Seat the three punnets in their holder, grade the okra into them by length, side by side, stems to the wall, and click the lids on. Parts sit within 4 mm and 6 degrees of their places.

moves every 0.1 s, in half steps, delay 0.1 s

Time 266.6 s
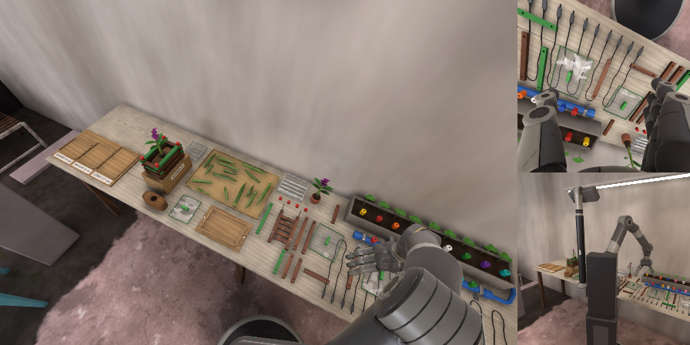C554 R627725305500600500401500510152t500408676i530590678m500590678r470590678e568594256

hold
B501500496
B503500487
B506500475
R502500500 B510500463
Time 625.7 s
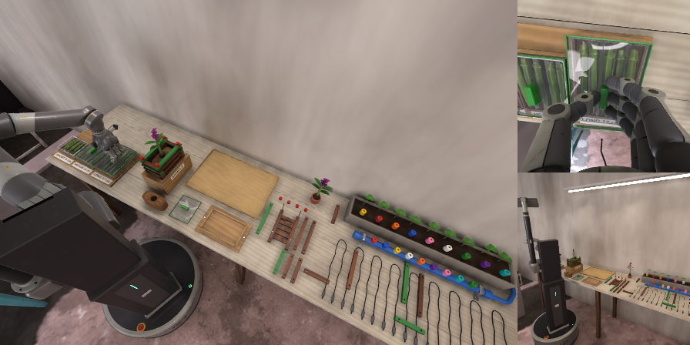C554 R314763460495600500592505460010t500482676i530511677m500516678r470514677e265655386

R500510500502500494500
R498512500502500492500
hold
R498502500
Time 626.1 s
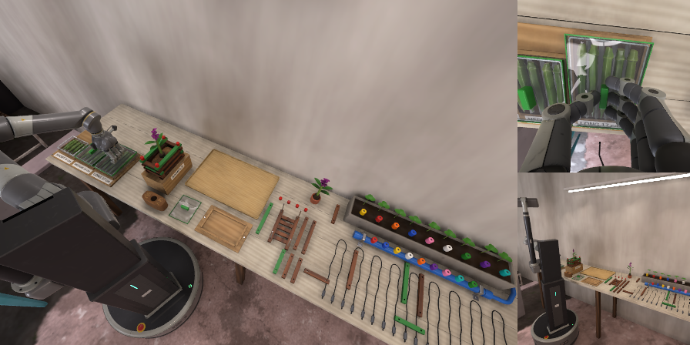C554 R314765460500600501592501460010t500483676i530511677m500516678r470514677e263658384

hold
hold
R500506498e496512498
R500512498e496518500
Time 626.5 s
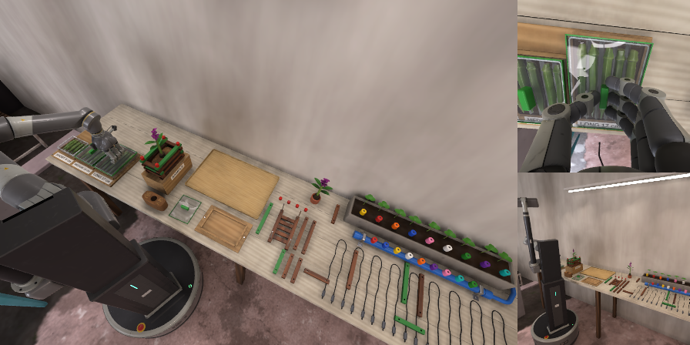C554 R314766460500600501592501460010t500483676i530511677m500516678r470514676e263658384

R498518498t500506498m500493498r500499501e498514502
R500522498e498514502
R500528498t500507497i500499500m500494499r500498500e498514502
R500532498e500518506
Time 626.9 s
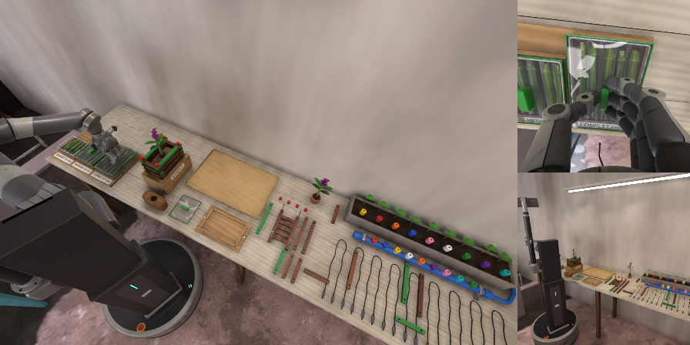C554 R314766460499600502592501460009t500483675i530511677m500516677r470514677e262660384

Re498516502
Rt500509497m500493499r500498499
R498518498500500498500t500510497i500499499m500492499r500497499
R498508498
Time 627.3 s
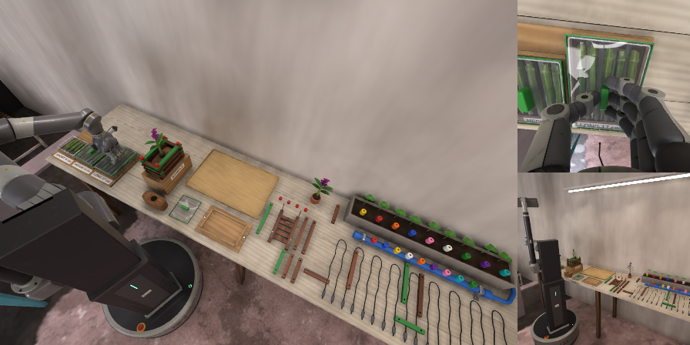C554 R314767460499600502592501460009t500483675i530511677m500516677r470513677e263660384

R498496498i500499499
R500488498
R500488498
Rt500508496r500497499
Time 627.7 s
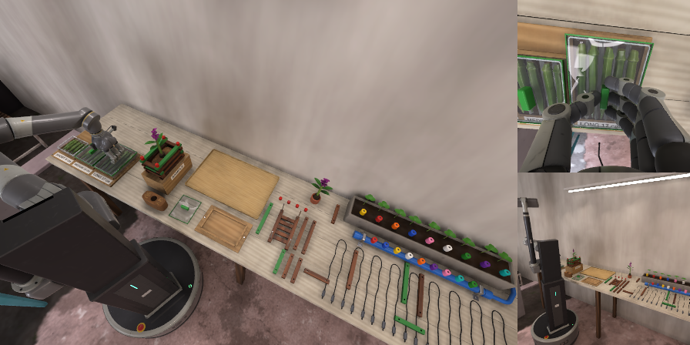C554 R314765460500600501592500460009t500484675i530509676m500517679r470514677e262659383

Rt500507497i500501501m500492497r500498499
Rt500506498i500502501m500493498
Rt500505498r500499500
R500502500
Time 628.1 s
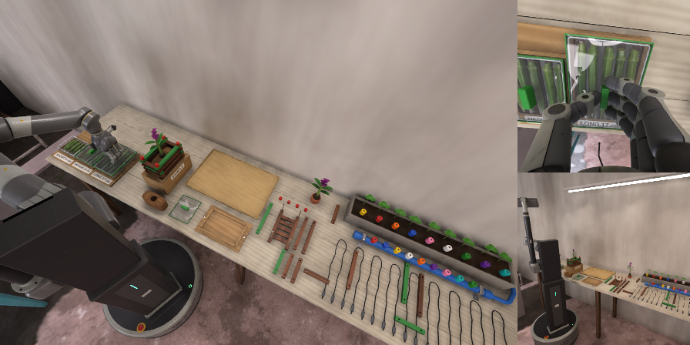C554 R314765460500600502592500460010t500484676i530511676m500517679r470514677e262659383

R500506500t500504498m500495498
Rt500501500m500498500r500499500
Rt500499500m500501500r500501500
Rt500498500i500502500m500502500r500502500
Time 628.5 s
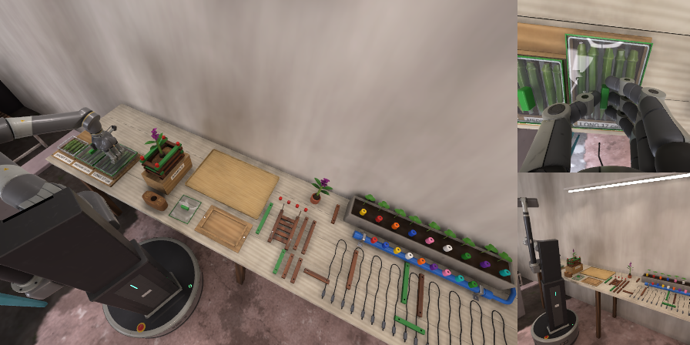C554 R314765460500600502592501460011t500483676i530511676m500517679r470514678e262659383

Rt500497500i500504500m500503500r500504500
Rt500496500i500505500m500504500r500505500
Rt500495500i500509501m500504499r500505500
Rm500502499r500504500
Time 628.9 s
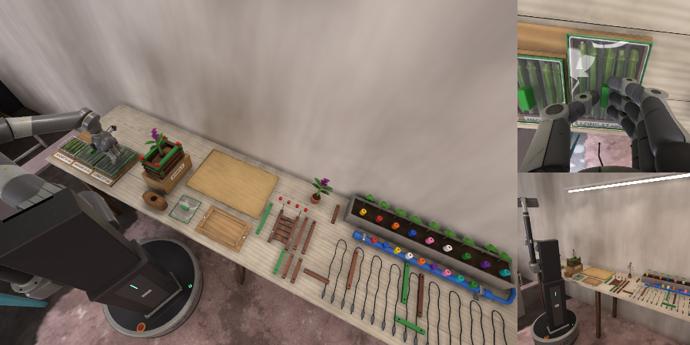C554 R314765460500600501592501460019t500479676i530517677m500521679r470519678e262659383

Rt500497500i500505501
hold
R500498500
R500482500
R502462498t500499500i500502501m500501500r500502501
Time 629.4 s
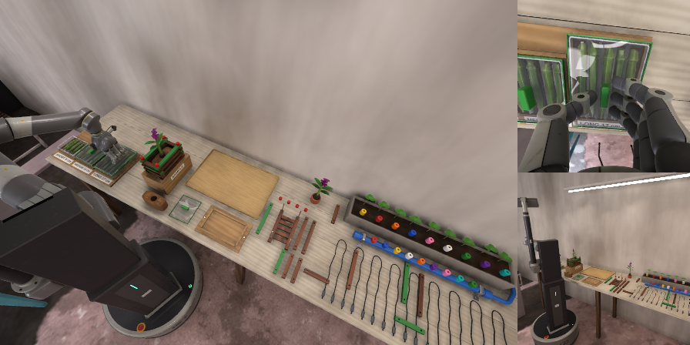C554 R314765460500600502592501460023t500476676i530521678m500522678r470521678e262659383

R512436486500506500500
R524418470500512500500t500499500i500501500r500501500
R540408452500518500500e504442468
R554408438498524500500e504444464
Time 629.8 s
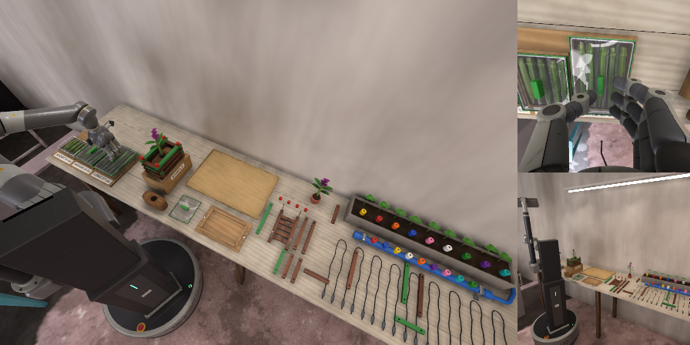C554 R317752457500600502590501456024t500475676i530523678m500523678r470523678e263650379

R560410432498526500500e508444466
R562412430498528500500e510446466
R564416428498528500500e512450470
R568420428498530500500e514456476
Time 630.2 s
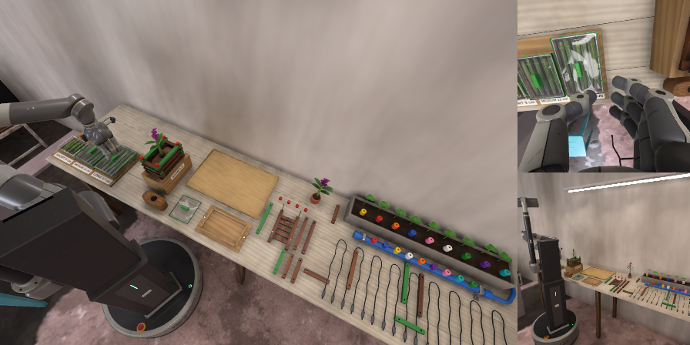C554 R331730440500600502578502437025t500475676i530523678m500523678r470523678e265634369

R574426426496532498500e514464484
R578432426496534498500e516470494
R584438426498536500500e518474506
R590446424498538500500e522480522
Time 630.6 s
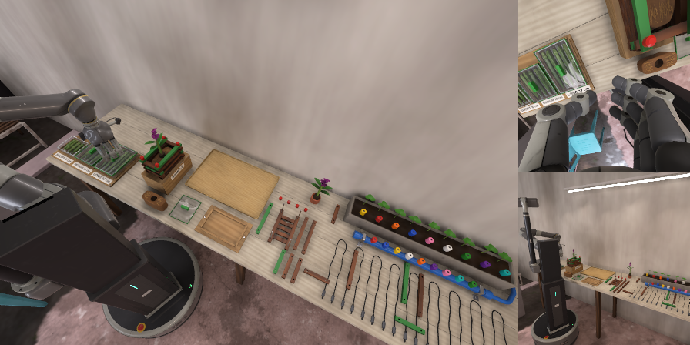C554 R345715426500600502563501422025t500475676i530523678m500523678r470523678e268628367

R596462424496540498500e530486542
R602476426496542498500e540488560
R606496430498544498500e554490578
R608514434498544498500e570492592
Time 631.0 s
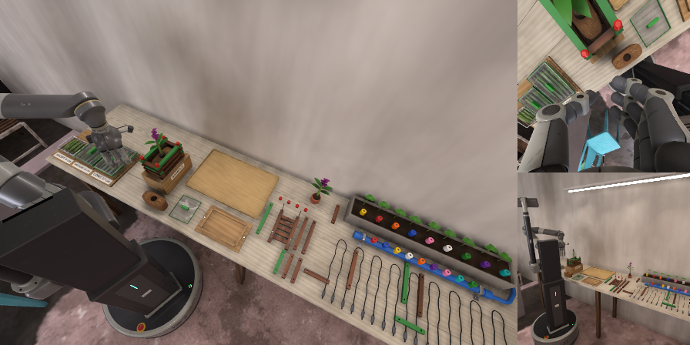C554 R369706408500600501533501405025t500475676i530523678m500523678r470523678e278623380

R602534444498540498500e584484588
R596548454498538498500e594484582
R588558462498534498500
R580566470498532498500
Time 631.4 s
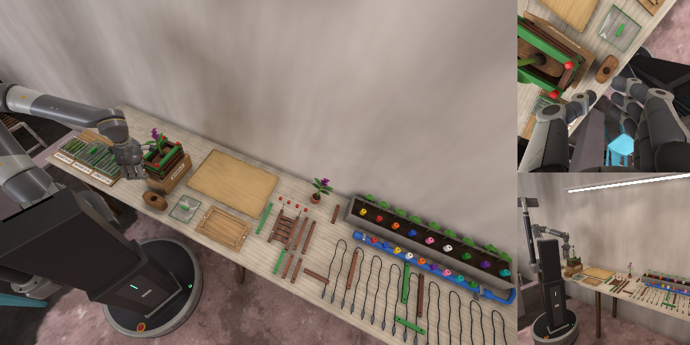C554 R388713397499600501506501400025t500475676i530523678m500523678r470523678e294619394

R576572474498530498500
R576582478498528496500e604530572
R576590482500528496500e608542570
R572600486500528498500e614550564
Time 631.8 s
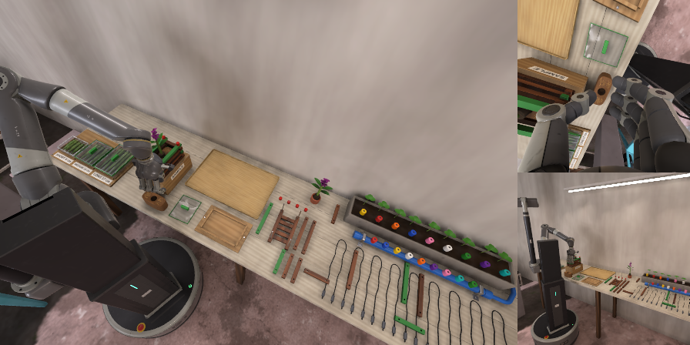C554 R405729392499600500483500401025t500475676i530523678m500523678r470523678e317621411

R568604488500526498500e614550552
R560600492500520496500e602546538
R544590494500516496500
R524568496
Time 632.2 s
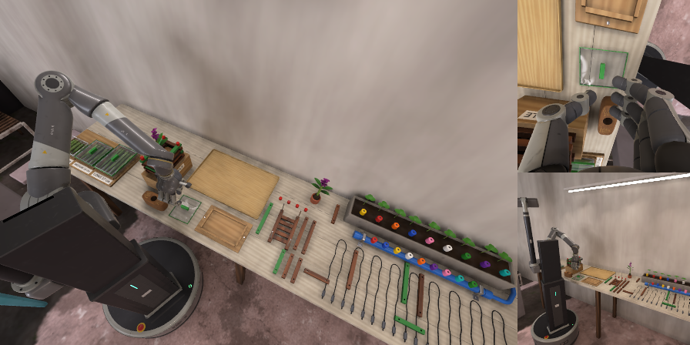C554 R420751389499600500465499406025t500475676i530523678m500523678r470523678e342632422

R510544498
R502522500
hold
R500500500500502500500
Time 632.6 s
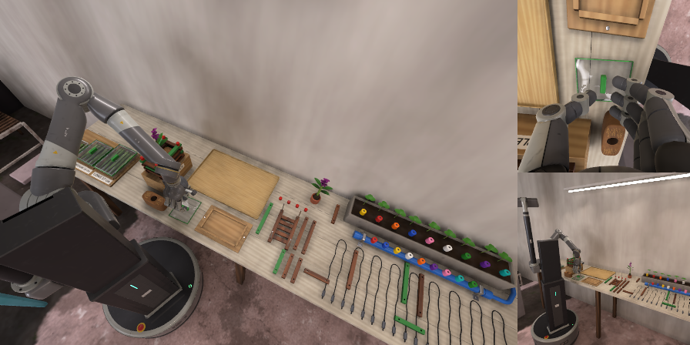C554 R423762389500600500462500408025t500475676i530523678m500523678r470523678e349638426

hold
hold
R500516500
R500534500
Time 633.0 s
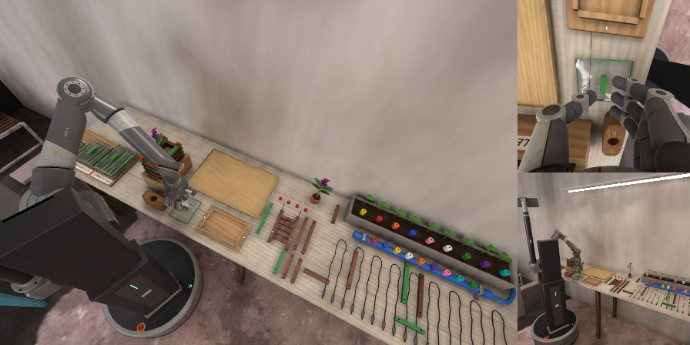C554 R423762389500600500461500408025t500475676i530523678m500523678r470523678e350639426

R502548502
R502554502
R500546500
R500530500
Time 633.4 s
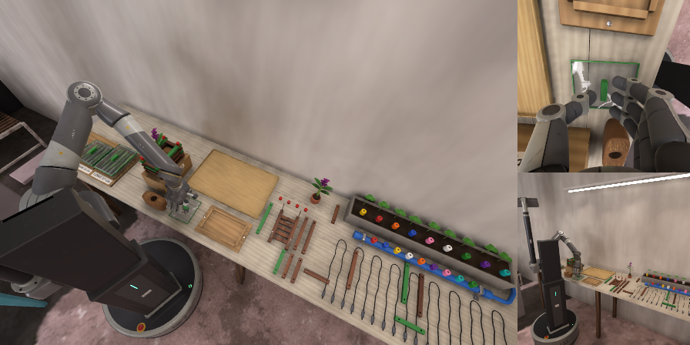C554 R423771389500600500461499408025t500475676i530523678m500523678r470523678e354644428

R498514498502502500500
hold
hold
Rt500505500i500496500m500496500r500496500
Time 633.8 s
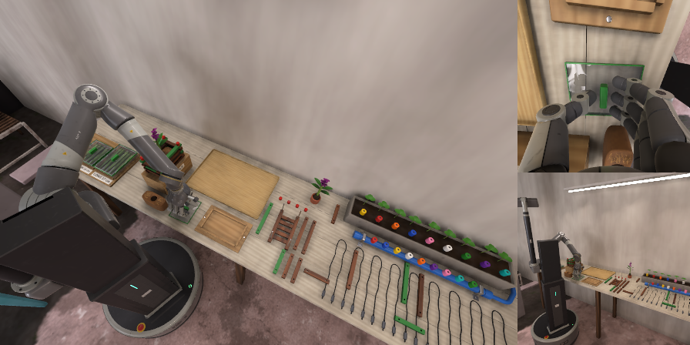C554 R423775389500600500460500408025t500475676i530523678m500523678r470523678e356647429

Ri500495500m500495500
Rt500505500m500495500r500496500
Rt500505500i500495500m500495500r500496500
Rt500505500i500496500m500495500r500496500
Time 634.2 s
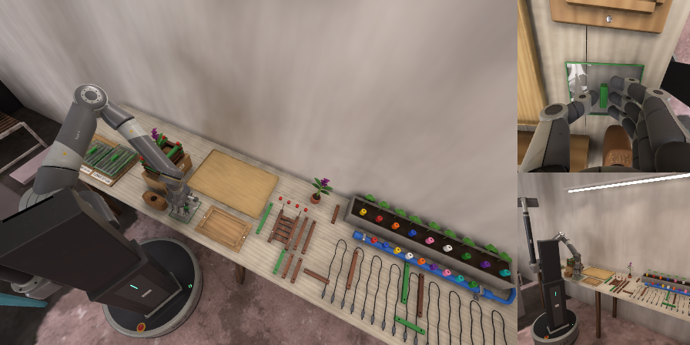C554 R423775389500600500460500408016t500479676i530519678m500519678r470519678e356646429

Rt500501500i500499500m500499500r500499500
Rt500505498i500499499m500497499r500499499
Rt500509496i500497499m500495498r500497499
Ri500497499r500497499
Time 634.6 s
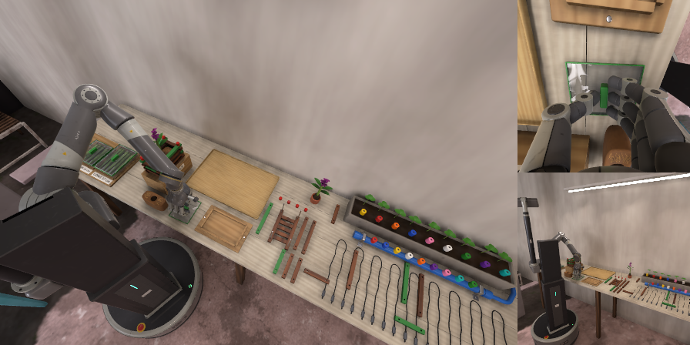C554 R423775389500600500460500408011t500482676i530515677m500517678r470516677e356646429

Rt500509496i500496499m500493497r500496499
Rm500492497
Rt500508497
hold
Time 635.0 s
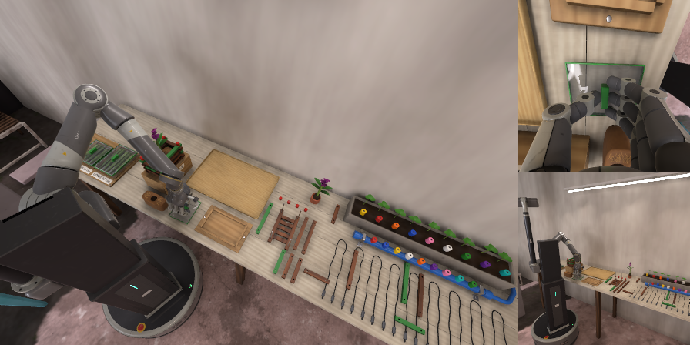C554 R423775389500600500460500408009t500484675i530513677m500517678r470513677e356646429

R500496500
R500482500
R500460500e480478494
R500430500
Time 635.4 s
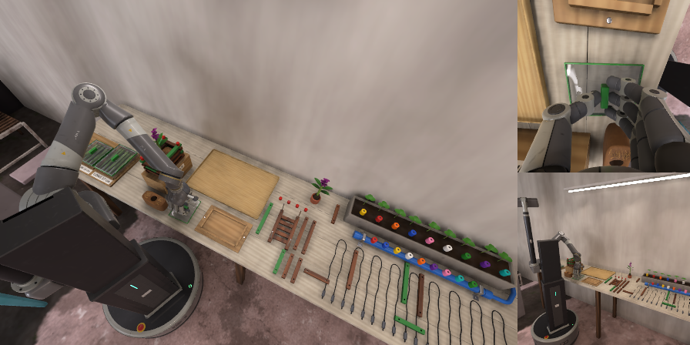C554 R423772389500600500460500408009t500484675i530513677m500517678r470513677e355645428

R500404502
R500386500500498500500
R498376500498496500500e444432464
R496372502498496500500e440438462
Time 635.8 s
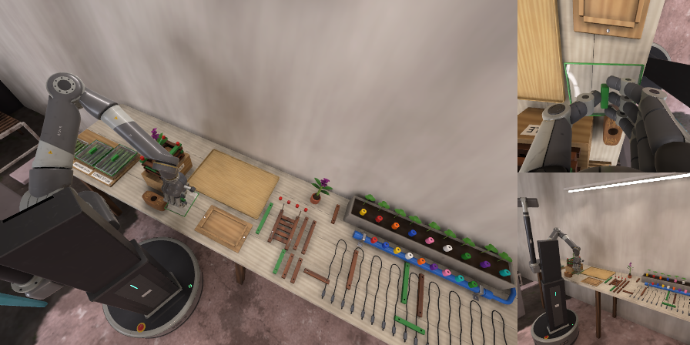C554 R423750389500600501461501408009t500484675i530513677m500517678r470513677e347632423

R494372504500496500500e442442458
R492372504500494502500e444448456
R488372506498492502500
R482374510498492502500t500507498
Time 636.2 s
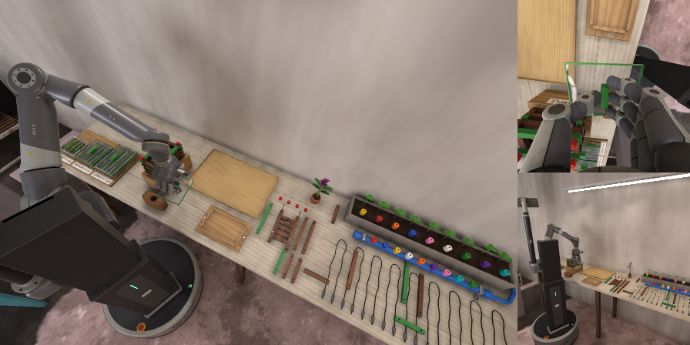C554 R422722390500600501465501406009t500484675i530513677m500517678r470513677e333619413

R474376514498490502500
R466378518500488502500e438472454
R458382524500486502500
R444390532500482502500t500506498r500499500
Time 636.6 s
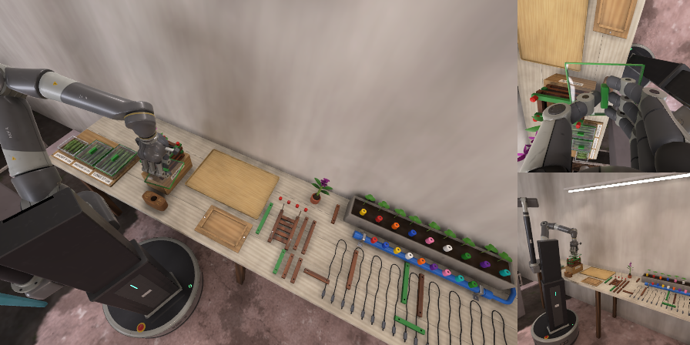C554 R415694393500600501472501404009t500484675i530513677m500517678r470513677e319611402

R430400538500480502500t500505498
R416418546500476502500i500499500m500493498
R404438552500474502500
R394462558500472504500e426512446
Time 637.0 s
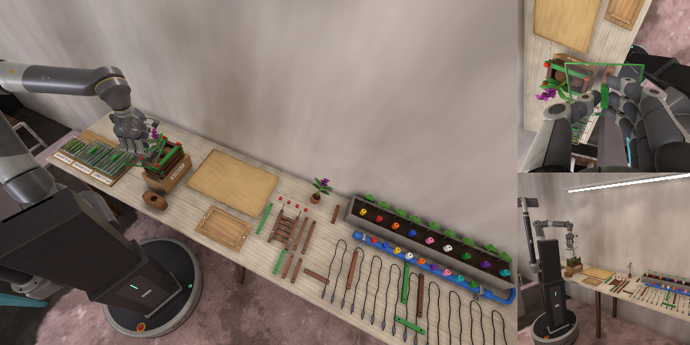C554 R398674402500600501488501401010t500484675i530513677m500517678r470513677e303608389

R390482562500472504500t500504499r500500499
R388502564500472504500
R388518562500472504500
R388530560500472504500r500500501
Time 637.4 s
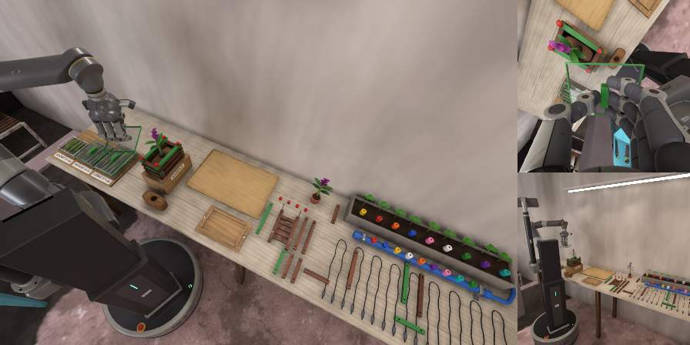C554 R371672417499600500511500401010t500484676i530513677m500517678r470513676e283614374

R390540560500472504500m500494498
R392548560500474502500t500504498i500500499e458528464
R396554560502476502500t500503499e462530472
R396558558502476504500e468528476
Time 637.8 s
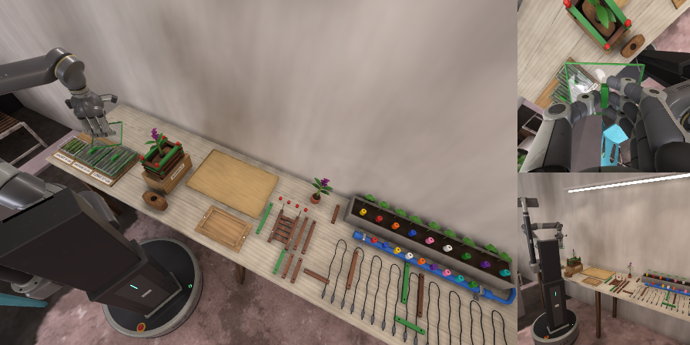C554 R347682429498600500530500405010t500484676i530513677m500517678r470514677e273620366

R398562556502476504500
R400566556502476502500t500504498i500499500r500499499
R402566554500476502500
R400568554500478502500e478532500
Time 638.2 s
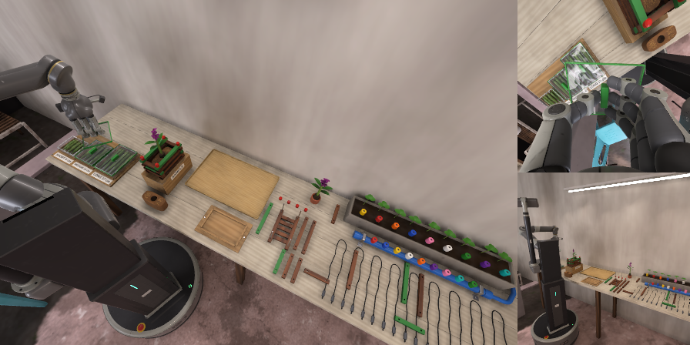C554 R328694439498600499545500411010t500484676i530513677m500517678r470513677e269624363

R400568556502478502500t500505499i500498500m500492498e478536504
R400568556502478502500t500506498m500492497e482536510
R402568554502478504500r500499500e484538514
R402568554502476504500e484540518
